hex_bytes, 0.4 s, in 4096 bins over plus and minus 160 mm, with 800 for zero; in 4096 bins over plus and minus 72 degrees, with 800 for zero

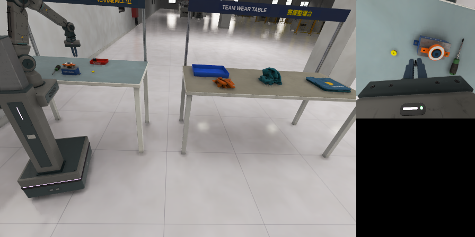R -870 455 1612, -3 100 6, -95 -1 -30, 8. Base. Camera 1476, 3 55 83, 100 -6 0

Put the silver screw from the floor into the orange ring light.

7F582B8657D378264DEFA800800800
